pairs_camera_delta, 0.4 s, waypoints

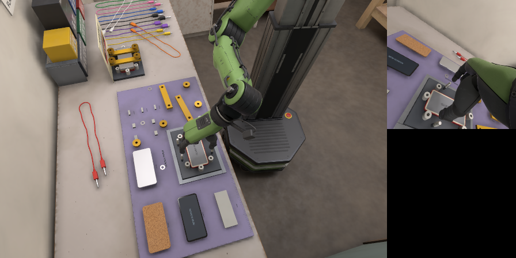R 11 58 699, -4 53 85, -98 14 -13, 49, tips 15 3 124, 15 91 125, 7 43 74, -10 40 66. Base. Camera 728, 1 -51 -86

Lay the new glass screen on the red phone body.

position x=+1 y=+5 z=+0 rotation rx=+0.4 ry=+0.0 rz=+0.0 grip=-1 thumb thumb_x=+0 thumb_y=+0 thumb_z=+0 index index_x=+0 index_y=+1 index_z=+0 middle middle_x=+0 middle_y=+0 middle_z=+0 ring ring_x=+0 ring_y=+0 ring_z=+0 | base forward=+91 left=+2 turn_left=+2.8
